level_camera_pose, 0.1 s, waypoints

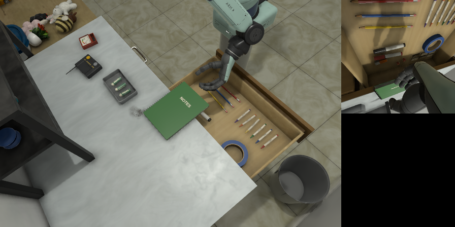R 25 758 514, -97 16 -19, 24 77 -60, 32, tips 15 23 124, 21 70 125, 4 70 126, -12 71 122, -28 73 109. Camera 940, -11 89 44, 99 12 0
R506690378403516481524577440032t500500500i500500500m500500500r500500500l500500500

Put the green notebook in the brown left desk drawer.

R505694379410505456518595475032t500501500i500501500m500500499r500501500
